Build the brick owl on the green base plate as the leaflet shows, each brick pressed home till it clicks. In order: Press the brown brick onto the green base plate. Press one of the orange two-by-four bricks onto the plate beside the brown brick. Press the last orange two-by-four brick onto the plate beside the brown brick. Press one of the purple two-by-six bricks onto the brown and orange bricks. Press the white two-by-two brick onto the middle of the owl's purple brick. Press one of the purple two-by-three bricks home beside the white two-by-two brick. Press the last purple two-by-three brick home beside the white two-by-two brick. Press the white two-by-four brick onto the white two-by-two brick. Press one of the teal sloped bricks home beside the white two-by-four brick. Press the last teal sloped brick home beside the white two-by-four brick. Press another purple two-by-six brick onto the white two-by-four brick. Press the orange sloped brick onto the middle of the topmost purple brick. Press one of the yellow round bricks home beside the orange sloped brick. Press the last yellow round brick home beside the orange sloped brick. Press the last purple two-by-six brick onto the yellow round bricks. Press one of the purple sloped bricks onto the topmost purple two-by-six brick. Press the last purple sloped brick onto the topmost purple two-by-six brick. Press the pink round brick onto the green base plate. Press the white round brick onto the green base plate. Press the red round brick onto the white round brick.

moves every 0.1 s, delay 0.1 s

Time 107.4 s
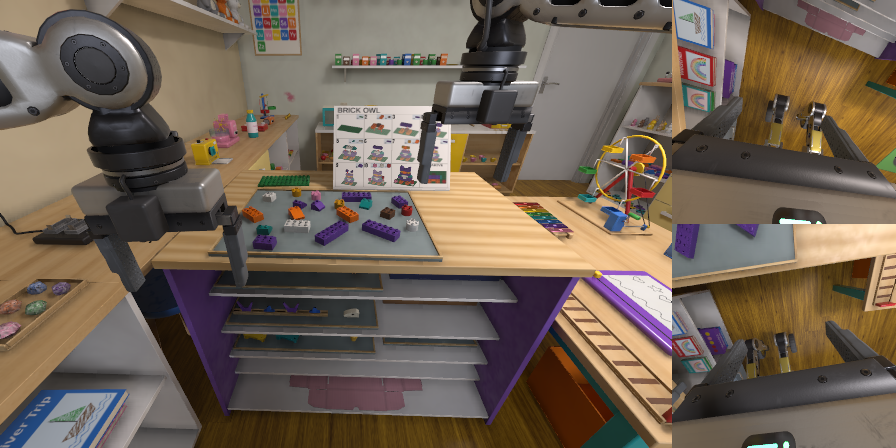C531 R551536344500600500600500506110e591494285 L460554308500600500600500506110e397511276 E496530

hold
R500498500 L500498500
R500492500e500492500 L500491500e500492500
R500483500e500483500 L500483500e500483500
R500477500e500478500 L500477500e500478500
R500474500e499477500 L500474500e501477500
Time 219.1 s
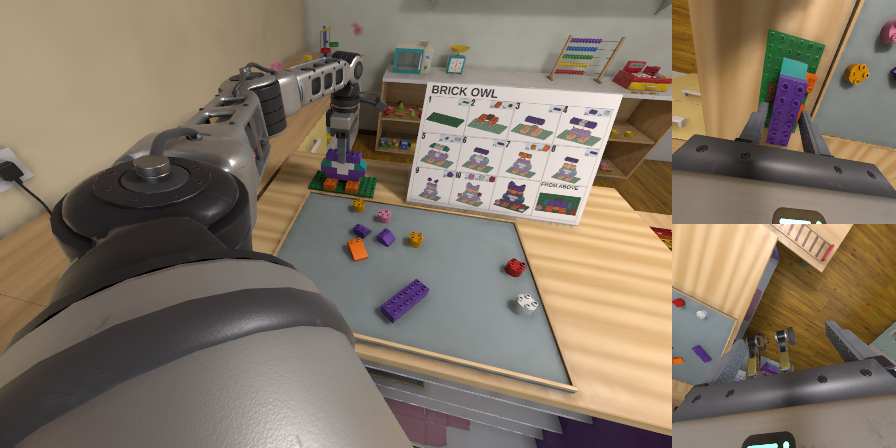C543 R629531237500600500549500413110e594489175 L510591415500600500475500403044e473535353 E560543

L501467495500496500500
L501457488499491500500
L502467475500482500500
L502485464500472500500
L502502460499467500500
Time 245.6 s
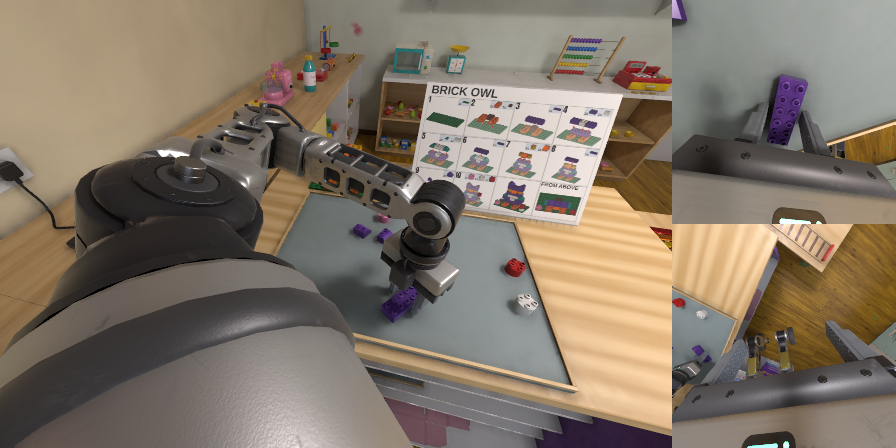C543 R629531237500600500549500413110e594489175 L536609315500600500560500420033e474547352 E560543

hold
L500495500
L500486500
L499475507500501500500
L495466521500504500500
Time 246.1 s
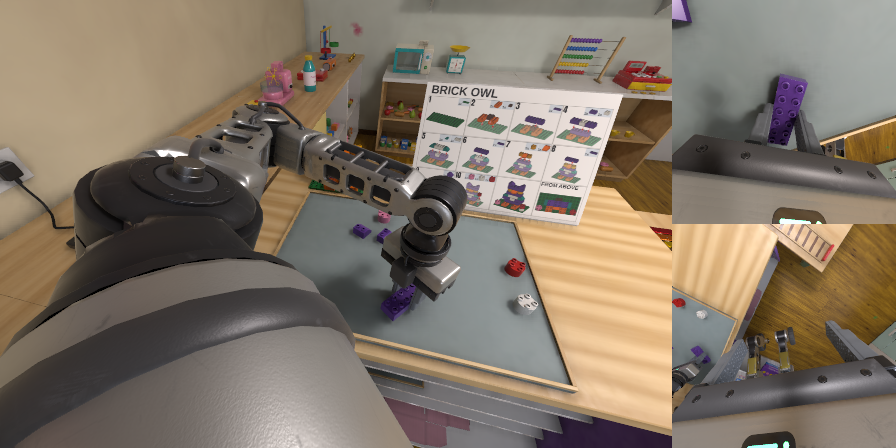C543 R629531237500600500549500413110e594489175 L536606315500600500560500420030e474546352 E560543

L490465537499507500500
L486472550499510500500
L485480558500513500500
L485484561501516500500
L484485561501518500500
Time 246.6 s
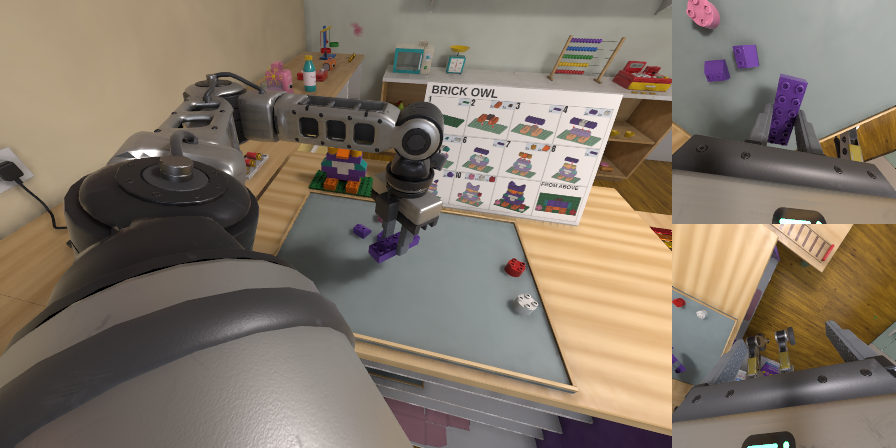C543 R629531237500600500549500413110e594489175 L530591337500600499547499412030e459536351 E560543

L484485561501519500500
L484485561501519501500
L484486561501519501500
L484486561501519500500
L485486561501519500500
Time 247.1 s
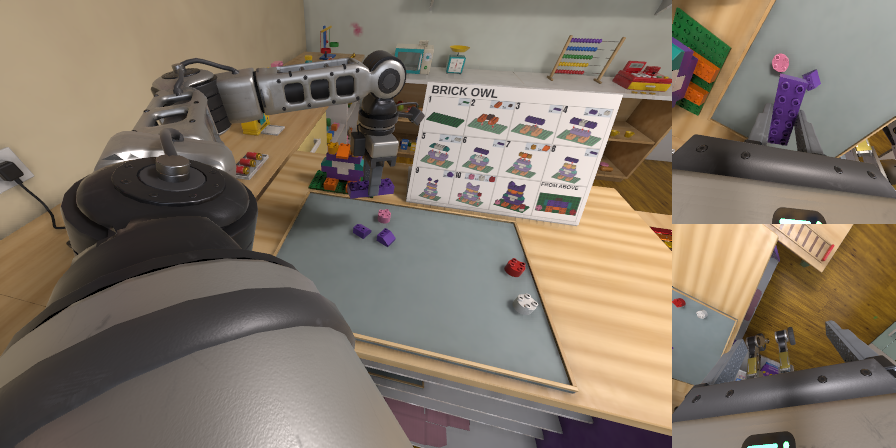C543 R629531237500600500549500413110e594489175 L522582370500600499514499401030e453533349 E560543

L485486561501518500500e519500507
L485486562501517501500e526498507
L486489558501514501500e532497507
L488494551501511501500
L491500540502508501500
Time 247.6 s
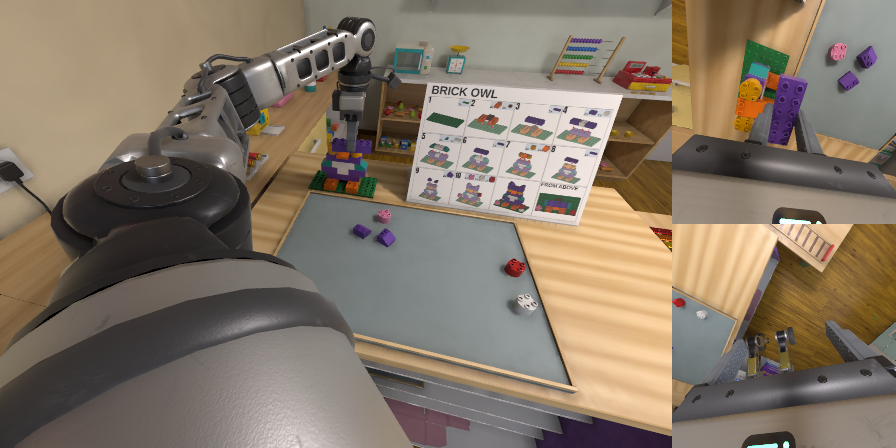C543 R629532237500600500549500413110e594489175 L514575403500600499483499402030e465533352 E560543

L495506524502505500500
L498507512
L499504505501501501500
hold
L501500500
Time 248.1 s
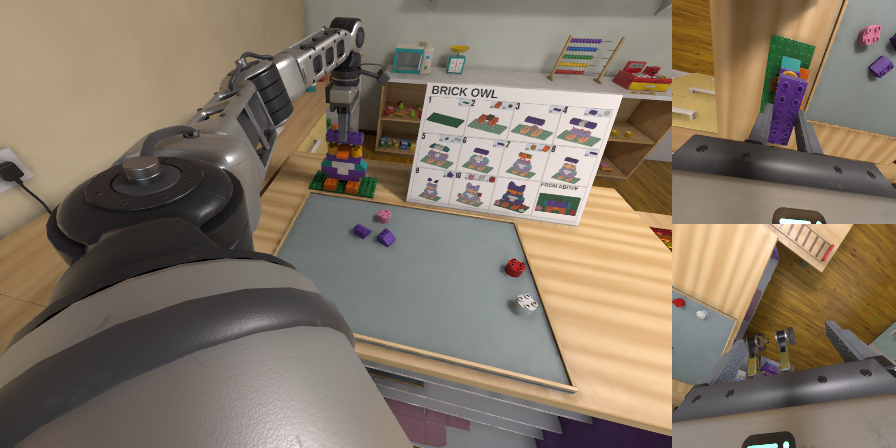C543 R629532237500600500549500413110e594489175 L510577416500600500475500403030e476532353 E560543

hold
L500503500
L498508501
L499510501
L502508499
